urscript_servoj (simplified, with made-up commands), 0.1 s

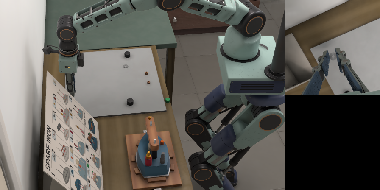R joints -25 56 -23 63 17 62 5, 667 128 869, 5 -6 -100, -2 -100 6, 20. Torso joints 321. Base. Camera 420 1418 1988, -1 -75 -66, -100 1 1
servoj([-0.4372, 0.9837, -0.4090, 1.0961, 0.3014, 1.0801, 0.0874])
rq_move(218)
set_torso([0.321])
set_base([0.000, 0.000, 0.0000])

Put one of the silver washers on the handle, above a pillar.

servoj([-0.6156, 0.8783, -0.4979, 1.3016, 0.2925, 0.9877, 0.2768])
rq_move(222)
set_base([0.000, 0.000, -0.0001])
